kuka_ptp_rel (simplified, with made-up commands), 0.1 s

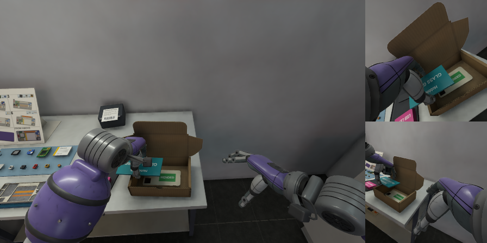R joints 30 62 -24 131 40 -34 47, 439 -139 124, 13 50 -85, 95 20 26, 96, tips 15 -12 123, 21 106 124, 4 106 125, -13 107 122. L joints 48 19 -22 118 11 -91 25, 511 133 93, 0 0 -100, -100 6 0, 40, tips 15 -9 124, 15 -84 125, 6 -45 63, -10 -43 55. Torso joints 364. Base. Camera 190 0 549, 76 0 -65, 0 -100 0

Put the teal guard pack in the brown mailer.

L: PTP_REL {A1 0.68, A2 -2.19, A3 -2.09, A4 -0.70, A5 -2.72, A6 -0.97, A7 1.50}
L: GRIP(25.2)
